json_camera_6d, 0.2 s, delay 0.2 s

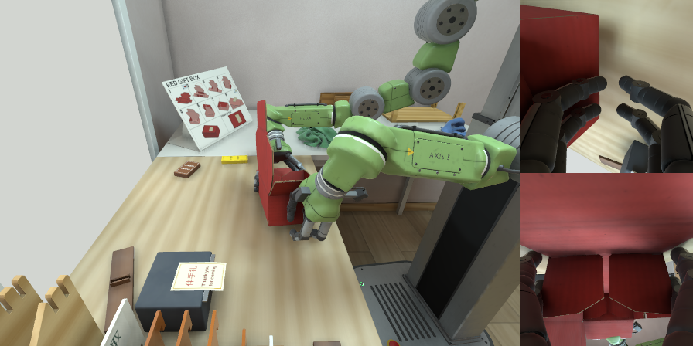R 68 36 821, 10 92 -37, 99 -7 9, 126, tips 18 -78 145, 18 78 145, -18 79 144, -18 -79 143. L 89 110 578, -23 58 78, 11 81 -58, 12, tips 19 21 146, 18 -7 143, -18 -14 146, -18 21 147. Base. Camera 1258, -1 -86 -51
{"right": {"position": [0.068, 0.036, 0.821], "rotation": [-0.053, 0.381, 0.923, 0.994, -0.073, 0.087], "gripper": 0.126, "thumb": [0.018, -0.078, 0.145], "index": [0.018, 0.078, 0.145], "middle": [-0.018, 0.079, 0.144], "ring": [-0.018, -0.079, 0.143]}, "left": {"position": [0.089, 0.110, 0.578], "rotation": [0.967, 0.047, 0.252, 0.111, 0.810, -0.576], "gripper": 0.012, "thumb": [0.019, 0.021, 0.146], "index": [0.018, -0.007, 0.143], "middle": [-0.018, -0.014, 0.146], "ring": [-0.018, 0.021, 0.147]}, "base": [0.000, 0.000, 0.000]}

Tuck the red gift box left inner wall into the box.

{"right": {"position": [0.069, 0.042, 0.809], "rotation": [-0.061, 0.365, 0.929, 0.993, -0.074, 0.095], "gripper": 0.126, "thumb": [0.018, -0.078, 0.145], "index": [0.018, 0.078, 0.145], "middle": [-0.018, 0.048, 0.153], "ring": [-0.018, -0.045, 0.153]}, "left": {"position": [0.078, 0.118, 0.597], "rotation": [0.840, 0.362, 0.403, 0.114, 0.609, -0.785], "gripper": 0.044, "thumb": [0.019, 0.021, 0.146], "index": [0.018, -0.040, 0.149], "middle": [-0.018, -0.034, 0.148], "ring": [-0.018, 0.021, 0.146]}, "base": [0.000, 0.000, 0.001]}
